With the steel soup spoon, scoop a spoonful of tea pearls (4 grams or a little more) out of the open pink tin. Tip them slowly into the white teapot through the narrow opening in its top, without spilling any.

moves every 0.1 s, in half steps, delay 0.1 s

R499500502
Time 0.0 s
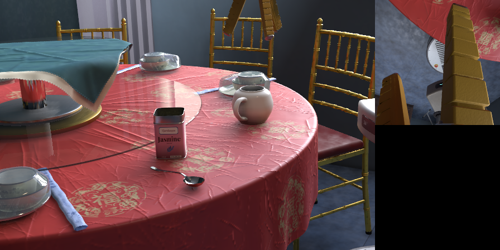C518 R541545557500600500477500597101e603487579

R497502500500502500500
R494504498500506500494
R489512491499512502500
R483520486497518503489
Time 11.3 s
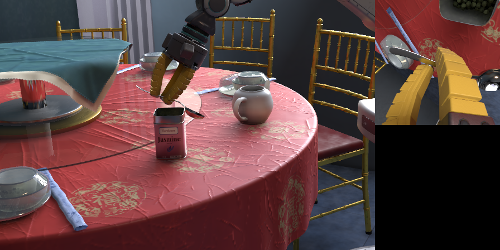C518 R484576551446583486580556522013e579507576

R480472530511484530500
R482476532513486531500
R482478532513488531500
R483480533514488533500
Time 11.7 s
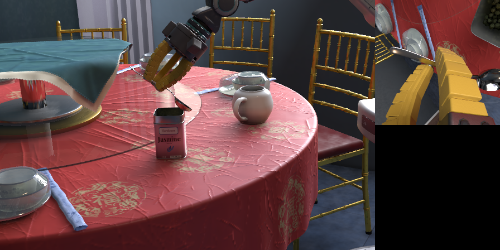C518 R479569558428567484559572538013e583501581

R484480531516490531500
R486482530516490531500
R489486529517492530500
R491488526517494527500
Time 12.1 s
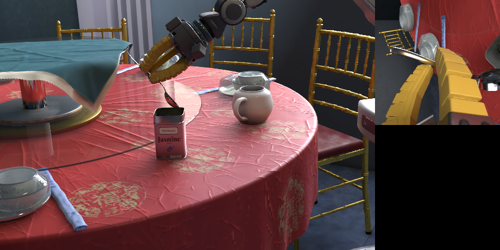C518 R476565563416553485540577549013e584500583

R492490519513496521500
R494496513507498514500
R498498509503500505500
hold
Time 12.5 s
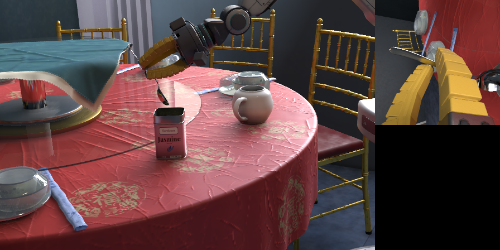C518 R474563568409540486525578558013e583500584

hold
R500500500500500500500
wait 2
Re496496499
Re493492499
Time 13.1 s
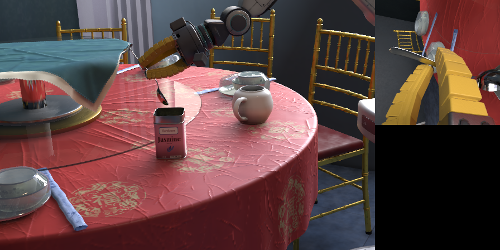C518 R474563568409540486525577558013e583500584

R502502501e491490498
Re488488498
Re487486497
Re486484499
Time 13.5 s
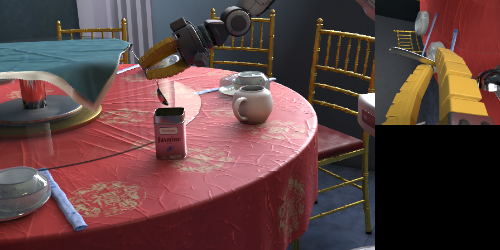C518 R474563568409540486525577558013e582498584

Re484484497
Re481482497
Re481482497
R499500502e481482497
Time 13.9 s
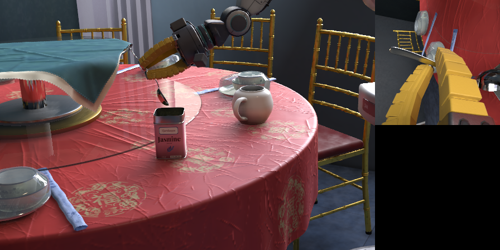C518 R474563568409540486525577558013e577493583

Re481484497
Re481484497
Re483484496
Re483484496
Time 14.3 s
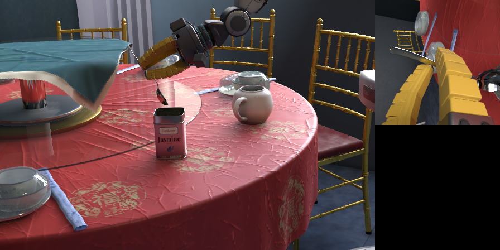C518 R474563568409540486525577558013e573490583

Re483484496
Re483486496
Re484486497
R502498501e487488497
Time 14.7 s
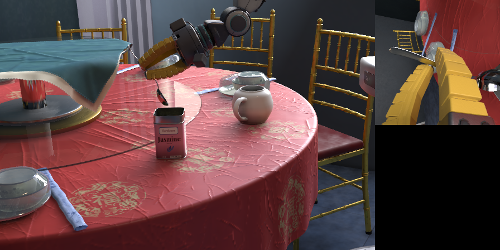C518 R474563568409540486525577558013e570487582

Re490490500
Re491494498
R500498500e493494499
hold
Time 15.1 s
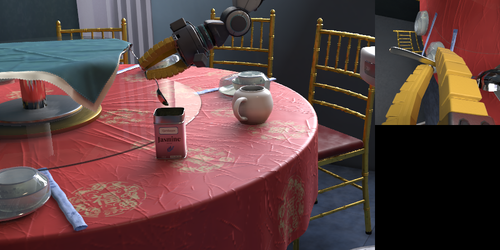C518 R474563568409540486525577558013e568485582

R502498501
hold
hold
hold
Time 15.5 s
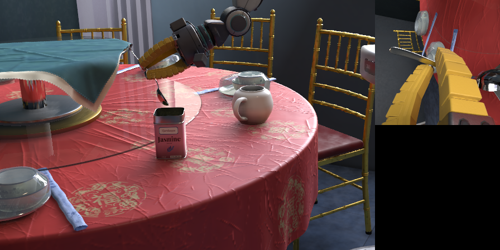C518 R474563568409540486525577558013e567485582

R502508501500500503500
R506518502499500507500
R509534502497500513500
R510546503496500517500
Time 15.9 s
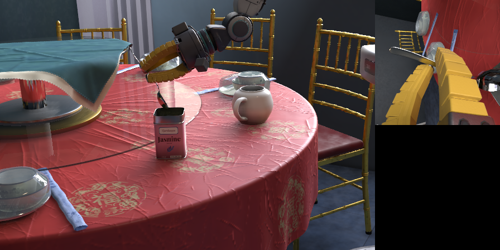C518 R475566568408536486522578558013e566487582

R510550503497500516500
R510546503497500513500
R506540502498500509500
R504534501
